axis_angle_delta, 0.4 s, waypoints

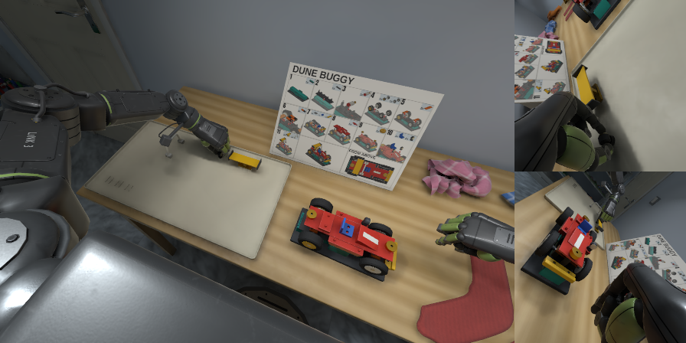R 405 -307 108, 23 21 -95, 19 95 26, 0, tips 21 44 80, 17 48 125, 6 43 75, -10 40 66, -22 39 60. L 503 338 26, 20 1 -98, -4 100 0, 6, tips 15 -32 124, 15 -62 125, 7 -43 74, -10 -40 66, -22 -39 60. Base. Head 22 55. Camera 89 27 624, 53 22 -82, 38 -93 0

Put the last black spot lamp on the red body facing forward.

right position: 0.0 0.0 0.0; thumb: 0.0 -0.1 -0.1; index: 0.0 0.0 0.0; middle: 0.0 0.0 0.0; ring: 0.0 0.0 0.0; little: 0.0 0.0 0.0
left position: 0.0 0.0 0.0; gripper: 0.0; thumb: 0.0 -0.4 0.0; index: 0.1 0.7 0.0; middle: 0.0 0.0 0.0; ring: 0.0 0.0 -0.1; little: 0.0 0.0 0.0
base: 0.0 -0.1 0.0
head: -0.7 -0.2
